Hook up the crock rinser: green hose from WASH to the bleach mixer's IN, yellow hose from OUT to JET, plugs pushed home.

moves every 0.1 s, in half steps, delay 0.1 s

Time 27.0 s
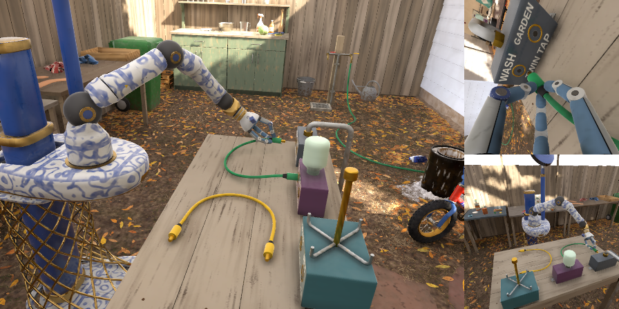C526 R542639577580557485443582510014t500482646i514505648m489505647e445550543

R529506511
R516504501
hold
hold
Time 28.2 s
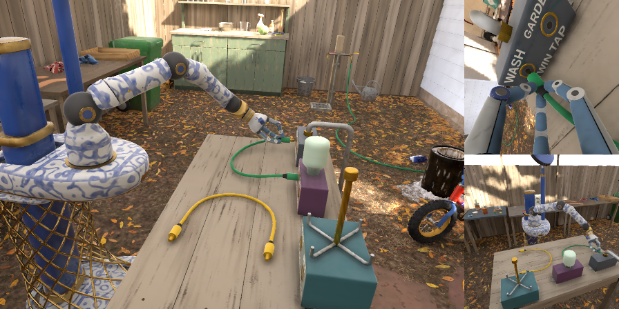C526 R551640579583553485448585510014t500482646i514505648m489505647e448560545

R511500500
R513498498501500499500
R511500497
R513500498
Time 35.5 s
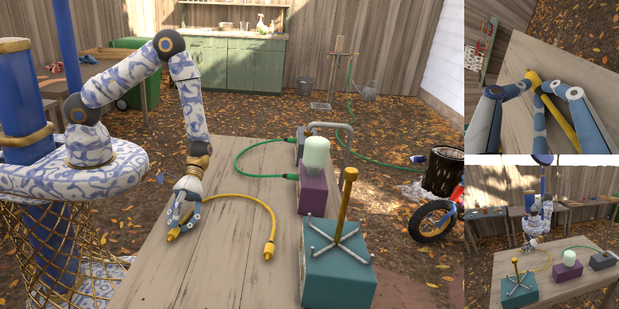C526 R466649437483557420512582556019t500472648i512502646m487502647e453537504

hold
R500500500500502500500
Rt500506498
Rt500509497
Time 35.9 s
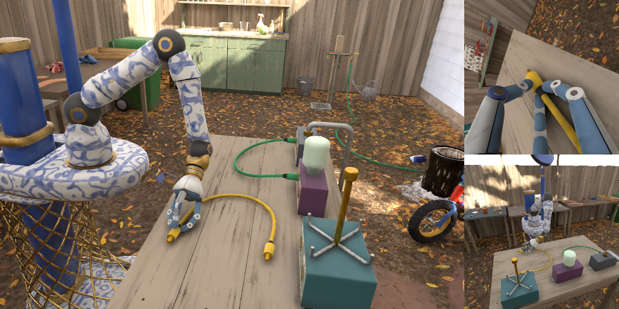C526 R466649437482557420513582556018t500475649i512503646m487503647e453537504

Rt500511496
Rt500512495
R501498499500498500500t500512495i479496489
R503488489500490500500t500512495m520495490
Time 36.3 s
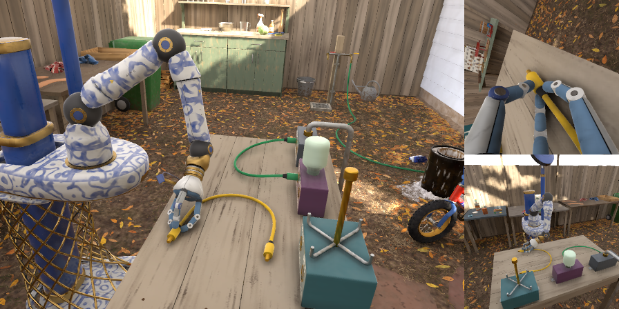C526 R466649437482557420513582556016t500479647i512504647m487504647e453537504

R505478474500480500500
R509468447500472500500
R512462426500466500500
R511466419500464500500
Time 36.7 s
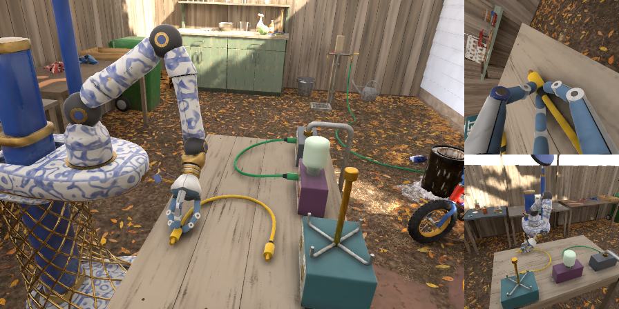C526 R468645431493557418505582557014t500482646i512505647m487505648e450533503

R509470423500466500500
R511474428500468500500
R512476429499470499500
R515478432499470499500
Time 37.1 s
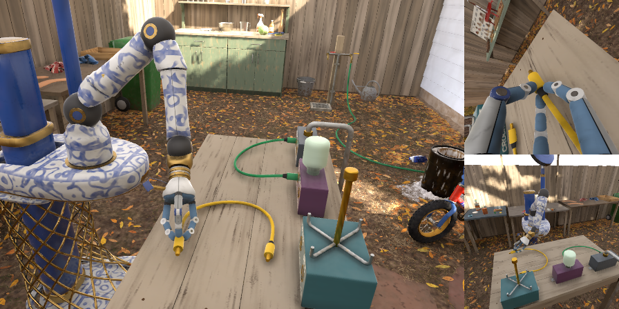C526 R471639414513558419490582557014t500482646i512505647m487506648e446529496

R518480434499470499500
R517484439499470499500
R518486443500470500500
R518488449501472499500e461488425
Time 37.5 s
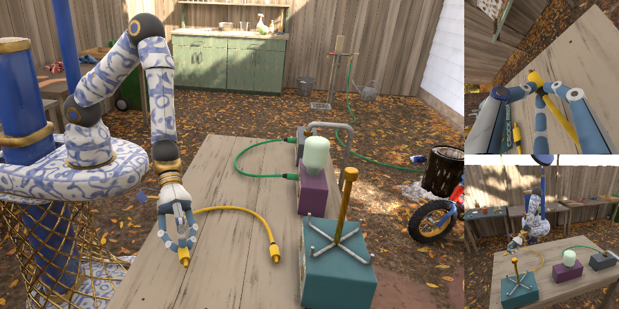C526 R475635400530557424478582553014t500482646i512505647m487506648e442526482

R517490456501476499500e447488414
R517494461500476500500e422490390
R519494463500476500500e393498371
R522492463500474497500e373512366
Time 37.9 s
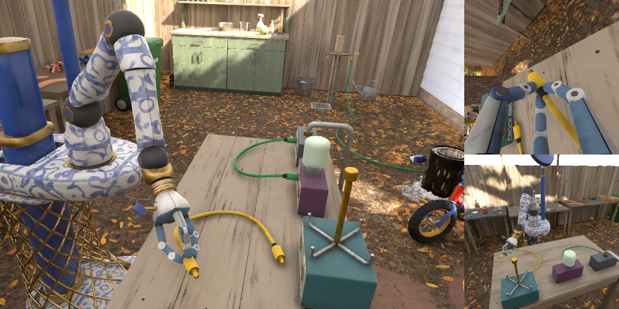C526 R479634392543559431468581549014t500482646i512505647m487506648e431524463

R523490464500474497500e368532372
R527490465500472497500e370550385
R532490464500468497500e380564400
R540494466500462497500e395578414
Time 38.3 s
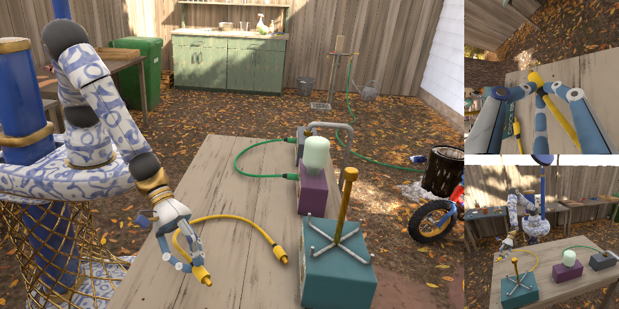C526 R485633385555559440459581543014t500482646i512505647m487506648e405529437

R552498469500456497500e417586427
R563502477500450497500e450584442
R571508493500448497500e485578455
R578514511500448497500e515570467
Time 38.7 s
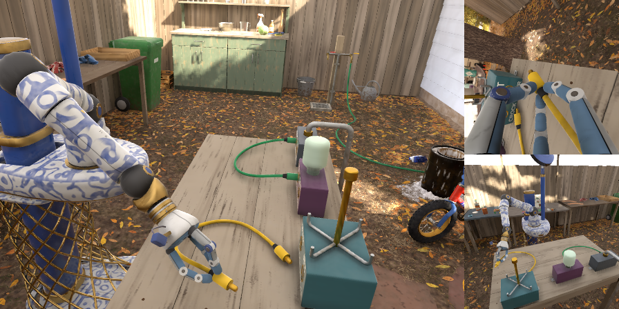C526 R496633379570559460448581528014t500482646i512505647m487506648e390545422

R586520526500450497500e540562478
R584522533500462497500e558548489
R576518536501476499500
R559514528501486499500
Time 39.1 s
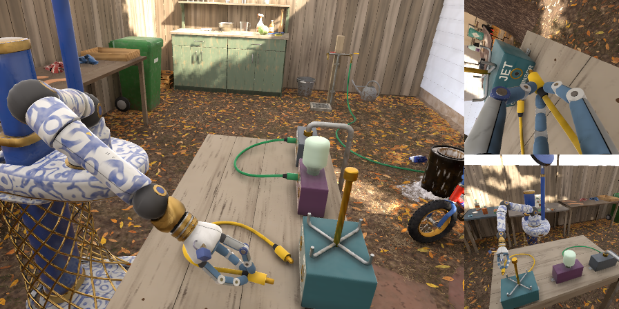C526 R513637385580558486442581509014t500482646i512505647m487506648e399557418

R540510516
R521504507
R509500503
hold
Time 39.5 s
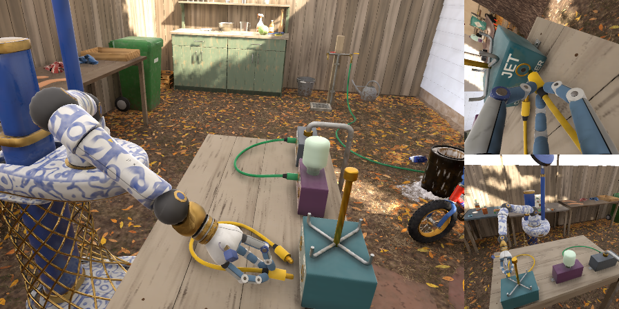C526 R523640389581558492442581506014t500482646i512505647m487506648e407560419

hold
R502500504500500497500
R502500507500498494500
R500500508498498493500
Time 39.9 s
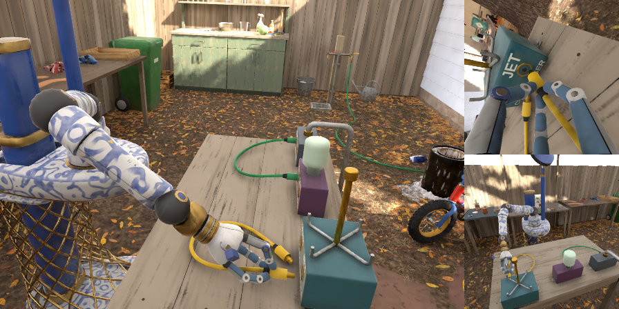C526 R523640390582557492443582506014t500482646i512505647m487506648e407561418

R502500510498498493500
R502500507
R502500504500498497500
Re500500500
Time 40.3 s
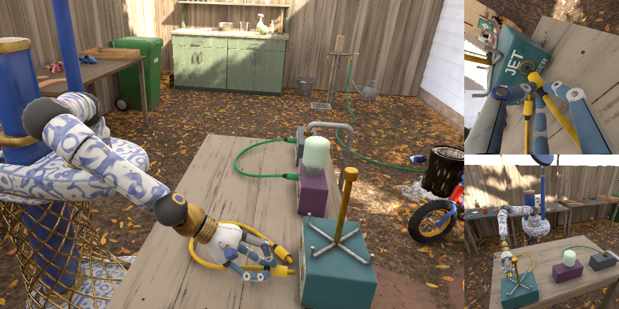C526 R524640391584554492446584505014t500482646i512505647m487506648e403565416

hold
hold
hold
R504500501
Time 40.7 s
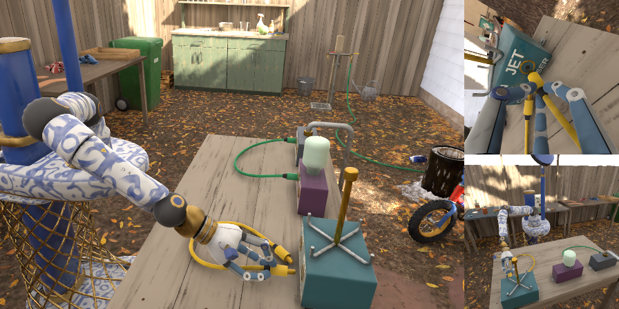C526 R524640391584553493447585504014t500482646i512505647m487506648e403565416

R507500501
R508500500
R508498500500500497500
R508498500
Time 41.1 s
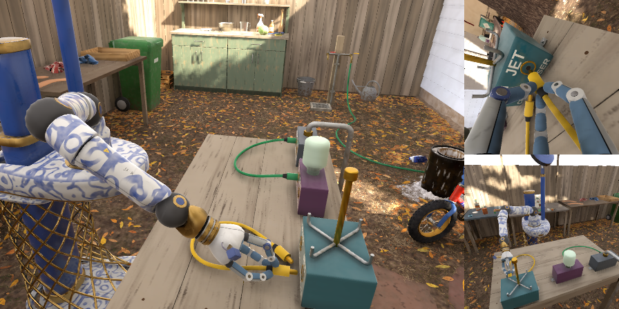C526 R525640392584553493447585504014t500482646i512505647m487506648e405565417

R508498497
R510500498
R510500498
R511500500
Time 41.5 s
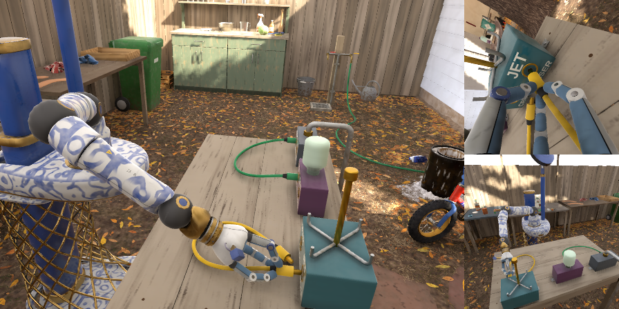C526 R527640391585552493448585504014t500482646i512505647m487506648e406566417

R511500500
R513498498
R516498498
R518496498
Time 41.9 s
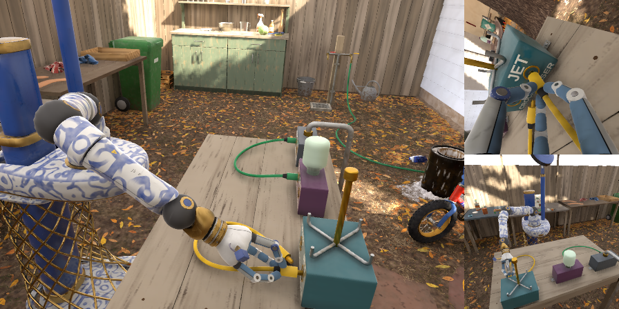C526 R529640391585552493448585504014t500483646i512506647m486506648e408567417

R521494498
R523492499
R527492498
R530492498t500489504
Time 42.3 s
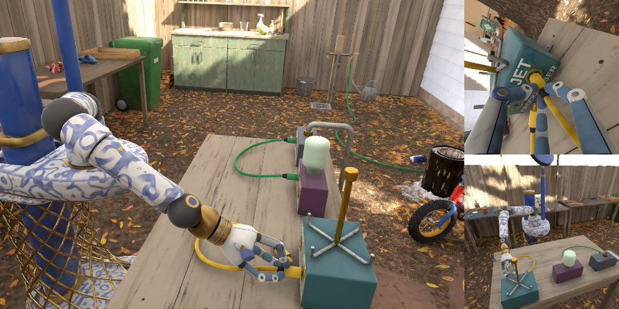C526 R532639390585553493447585505013t500486644i511508647m486509648e412566419

R528492499t500481506
R528490499t500479506
R528492499t500497501
R527492501t500507498
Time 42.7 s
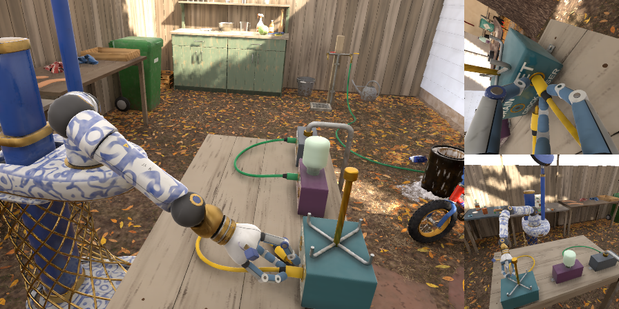C526 R534638390584554493447584505030t500468650i510513647m485514649e415564420

Rt500510497
hold
hold
R517498502t500500501i490492495m512492495
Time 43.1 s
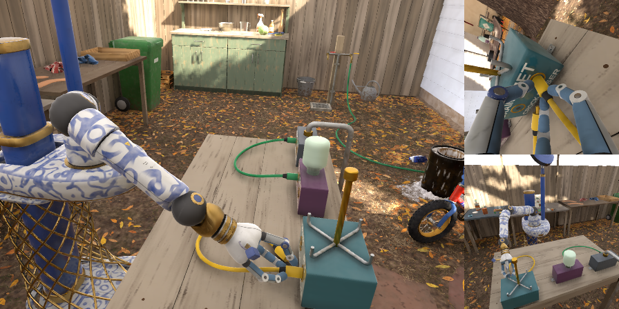C526 R534638390584554493446584505025t500478647i510514647m485515649e416564421

R509502503t500498501i499500500m500499500
R499504504t500497500i500501500m499500500
R489506506t500497500i501500500m499501500
R483502506t500496500i500501500m498501500
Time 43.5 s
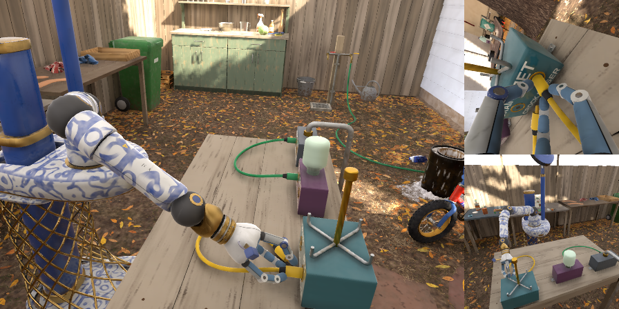C526 R533638390585553493447585504028t500475648i513514648m484515649e414564420

R479492508t500496500i500502499m497502500
R478476515500506500500t500493499i510503498m491503498
R481466526500512500500t500492499i516504498m489502498
R485468539501520501500t500496499i516502498m491501498e462488494
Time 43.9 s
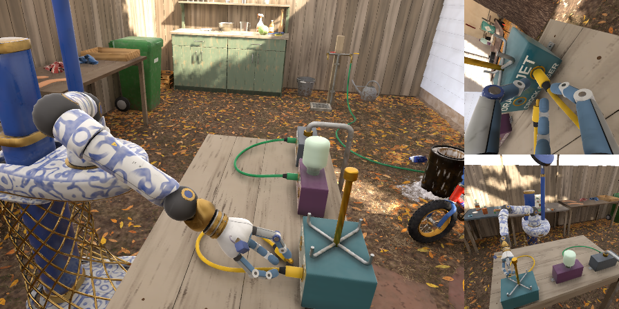C526 R529635393584553490448585506039t500469648i518517647m479517648e408563418

R490476548500528503500t500500499i507500500m496499499
R493488557500534503500t500502500i501498501
R496494560500536503500t500502500i498498501
R499502562502538504500
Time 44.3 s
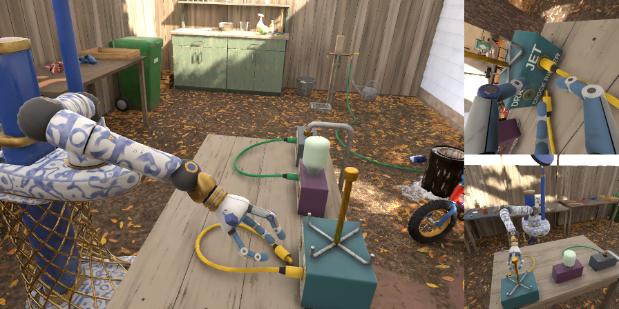C526 R526631403580554472449584518049t500467647i529517647m473516647e401565416

R502508565503542503500
R505516568501544501500e573522517
R506522566500544503500e588526526
R509528561500544503500e594526534
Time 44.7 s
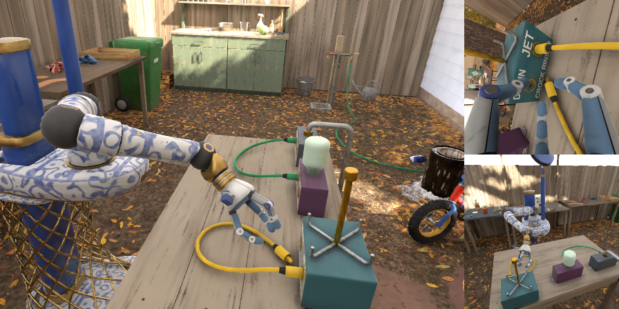C526 R526633416567555450456583534048t500468647i527516647m473516647e411569418

R508532555502542504500e597532543
R510536542502538504500
R508534530501530501500
R506530517500520500500
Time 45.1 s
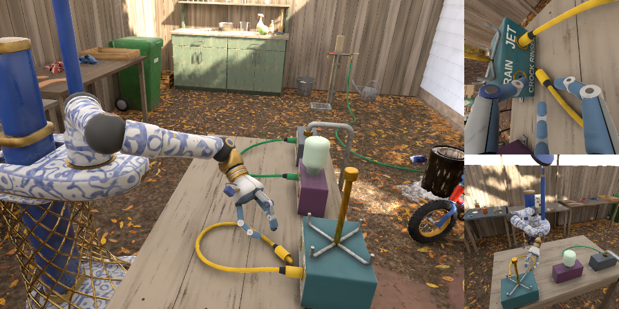C526 R527639426549557434466582546048t500468647i527516647m473516647e430576425

R506524506500510500500
R503514500
hold
R500500500
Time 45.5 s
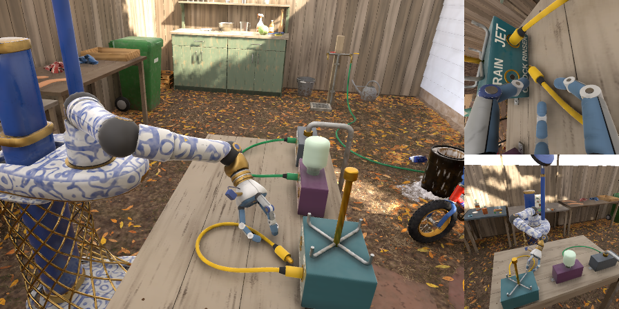C526 R528644428544557431469582549048t500468647i527516647m473516647e436579429

hold
R501500499t500503500i497498500m502498500
R508504488t500506500i495497500m504497500
R516510480i495497500m504497500e504514501
R518516475500498500500t500506500i495497500m504497500e503518500
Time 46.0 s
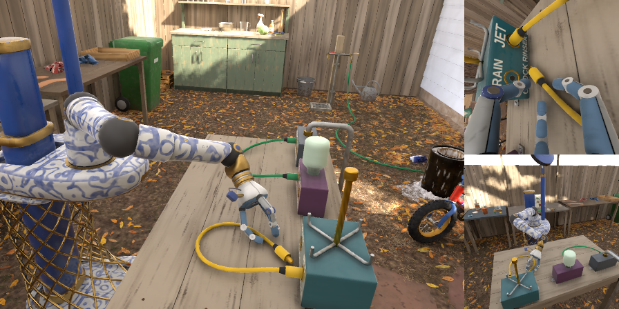C526 R529644426544557431469582548040t500472647i524514647m475514647e436579429

R518518475t500506500i495497500m504497500e499514499
R515516478500498500500t500506500i495497500m505498500
R511512483500498500500t500506500i495497500m505498500
R505508489500498500500t500506500i495497500m505498500
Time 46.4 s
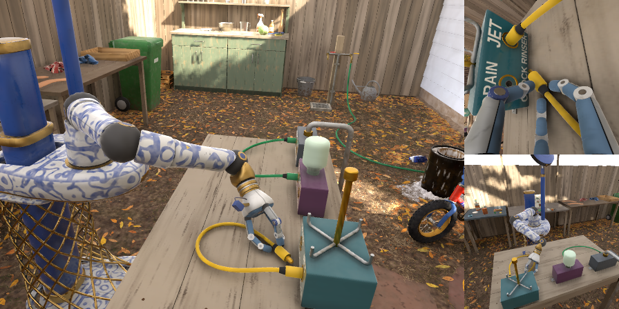C526 R533648421545558432468582548027t500480647i518511647m480511647e437583429

R503506494t500506500i495497500m504498500
Rt500501500i495498500m504498500
Rt500500499i499500499m504498500
Ri500500499m504498500
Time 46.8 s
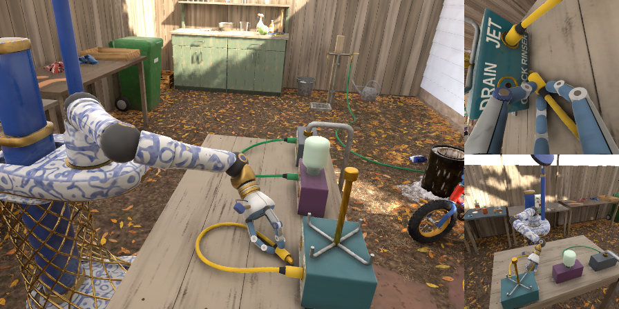C526 R533648420546557432468582548018t500482648i514508647m485508647e437583429

R500504500t500503499i497499499m501500500
Rt500497500i491495498m509495498
Rt500496500i483491493m518490491
Rt500495500i484492493m518491491
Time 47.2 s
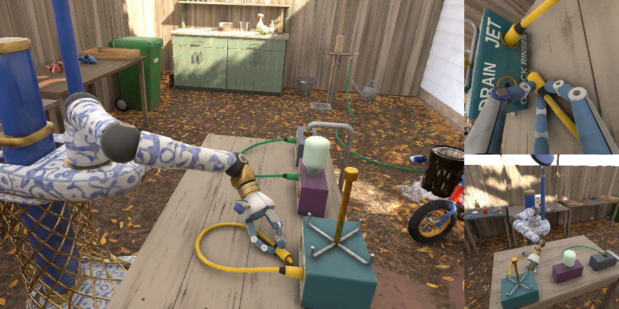C526 R534649420546557432468582548017t500480647i514506647m487506647e437583429

Ri484495492m517494491
Rt500503499i483498493m517497492
Rt500507499i483499493
Rt500511498
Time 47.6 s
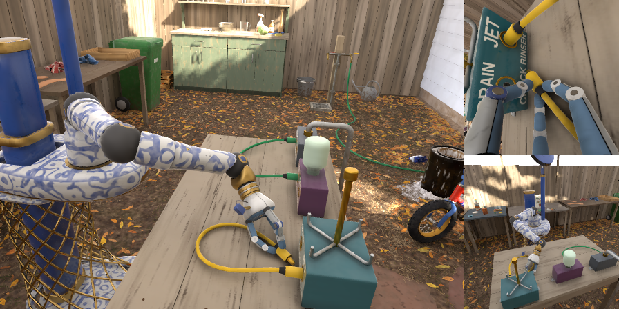C526 R534649420546558432468582548017t500477647i513503647m488503647e437583429

hold
Rt500502499
Rt500502499i483496492
Rt500502498m517494491
Rt500503498
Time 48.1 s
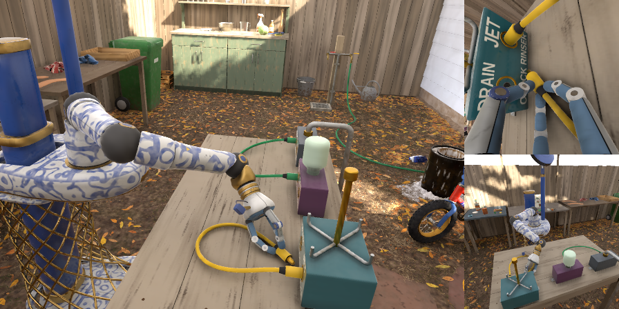C526 R534649420546557432468582548016t500479648i513504648m488504647e437583429

Rt500504498m517495491
R499498501t500506498
R485488513
R467476529500496500500e480480486
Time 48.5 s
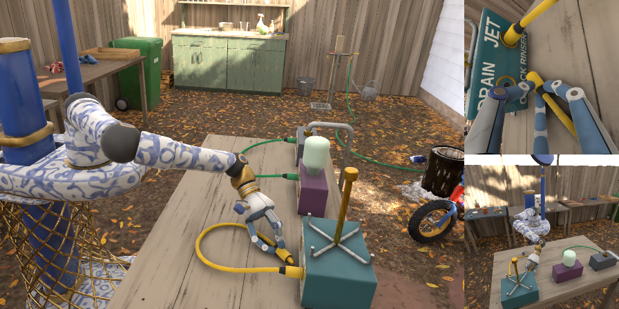C526 R533649421546558432468582548016t500479647i513504648m488504647e437583429

R450466555500484500500e464470477
R443462581500472500500e454460473
R449466600500460500500e463464481
R463474611499452501500e469466487
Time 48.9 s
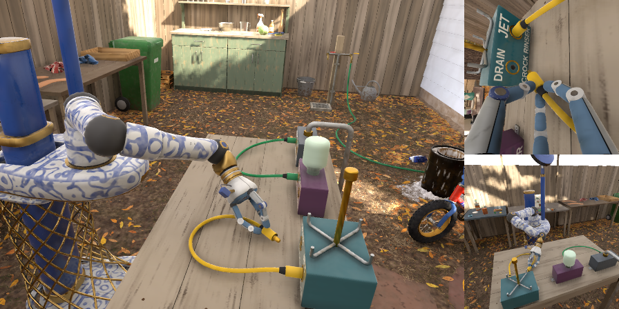C526 R523642435556557440462582542015t500480647i513504648m488504647e430577425

R482482615500448500500e483478495
R499488615500448500500e493484499
R517494607500446500500e501492501
R529500597500448500500e507498504
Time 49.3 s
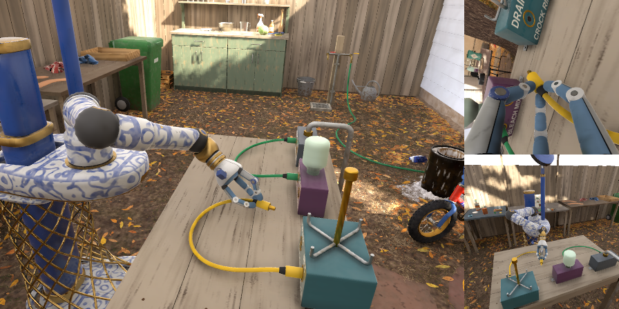C526 R520638460574557464449582524015t500480647i513504648m488504647e426572424

R543504577500454500500e514500508
R548506557503464500500e517504511
R545506534503480500500e519508509
R534506516501492499500
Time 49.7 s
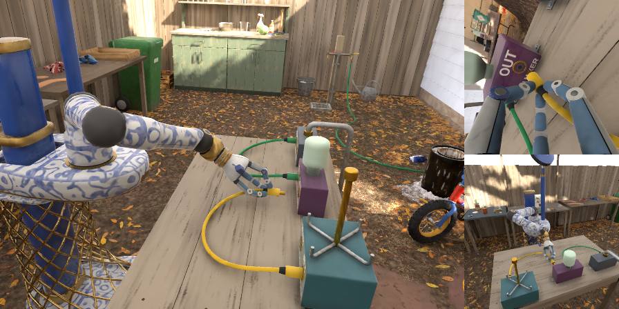C526 R529639475581557487444582509015t500480647i513504648m488504647e429572426

R520504505
hold
hold
hold
R506498500
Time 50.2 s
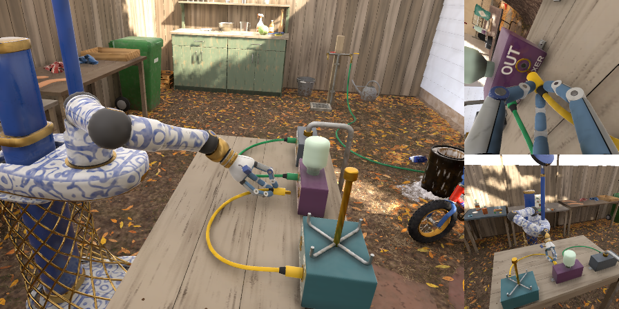C526 R533640476582557489444582508015t500480647i513504648m488504647e432573427

R511498500500502497500
R517498500498502496500
R517498500498502496500
R516500501498504496500
